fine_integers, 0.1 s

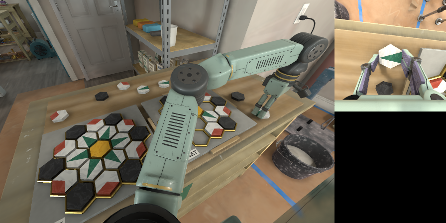R 425 -579 38, 0 -1 -100, -14 99 -1, 57. Base. Head -26 43. Camera 230 -36 418, 65 -32 -69, -44 -90 0
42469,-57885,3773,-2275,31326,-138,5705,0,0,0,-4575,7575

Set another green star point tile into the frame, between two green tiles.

42490,-57841,4423,-2411,31315,-139,4920,2,9,0,-4551,7570
